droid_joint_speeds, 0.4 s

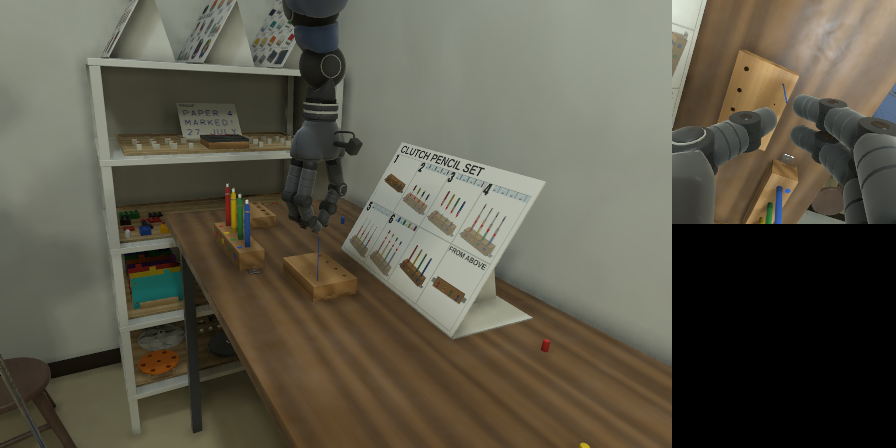R joints 122 42 -124 122 -68 13 -24, 653 -235 161, 1 0 -100, -99 -16 -1, 13, tips 0 -18 176, 15 17 178, -15 17 178. Torso joints 628. Base. Camera 178 -846 412, 62 72 -32, 77 -64 5

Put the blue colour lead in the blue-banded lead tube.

[-0.01, -0.02, -0.04, 0.01, 0.03, -0.03, -0.01, 0.91, 0.000, 0.000, 0.000, 0.000, 0.000, 0.000, 0.000, 0.000, 0.000, -0.001, 0.000, 0.000, 0.000]
